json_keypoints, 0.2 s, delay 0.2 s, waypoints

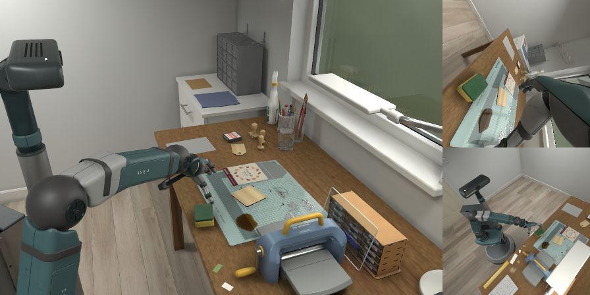R 93 616 196, 40 31 -86, -48 87 10, 96, tips 15 -23 117, 21 116 118, 4 117 119. Camera 559 -225 851, -40 78 -47, 89 45 -1
{"arm": {"points": [45.1, 579.0, 299.3, 120.6, 565.8, 190.2, 65.0, 667.0, 201.2], "thumb": [15.3, -23.1, 116.9], "index": [21.2, 116.2, 118.0], "middle": [4.0, 117.4, 118.9]}}

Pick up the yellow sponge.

{"arm": {"points": [-10.1, 609.2, 226.1, 70.8, 604.6, 120.3, 2.9, 698.4, 127.9], "thumb": [15.1, -22.9, 117.6], "index": [21.2, 116.0, 118.6], "middle": [4.0, 117.5, 118.9]}}
